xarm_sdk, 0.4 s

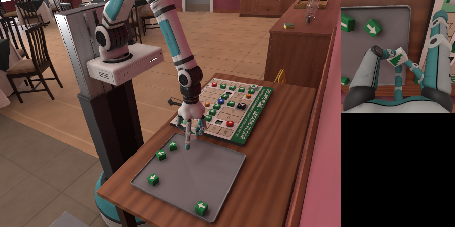R 503 -39 73, 0 -1 -100, 75 66 0, 29, tips 0 -22 146, 100 -32 140, 13 19 146, -13 19 146, -92 -30 145. Base. Camera 956 -676 689, -55 63 -55, 78 61 -9
arm.set_servo_cartesian([502.5, -38.8, 72.7, -179.8, 0.3, 131.1])
arm.set_gripper_position(158)
arm.move_thumb(0.0, -22.0, 146.0)
arm.move_index(99.9, -32.4, 140.0)
arm.move_middle(13.2, 19.0, 146.0)
arm.move_ring(-13.0, 18.8, 145.9)
arm.move_little(-91.5, -29.6, 144.5)
base.move(0.0, 0.0, 0.0)

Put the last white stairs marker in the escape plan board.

arm.set_servo_cartesian([416.9, 32.0, 73.1, -180.0, 0.1, 108.8])
arm.set_gripper_position(77)
arm.move_thumb(0.0, -10.3, 140.4)
arm.move_index(99.8, -32.3, 140.4)
arm.move_middle(8.5, 10.5, 141.9)
arm.move_ring(-8.4, 10.3, 141.5)
arm.move_little(-91.0, -29.3, 144.8)
base.move(-0.1, -0.1, 0.0)
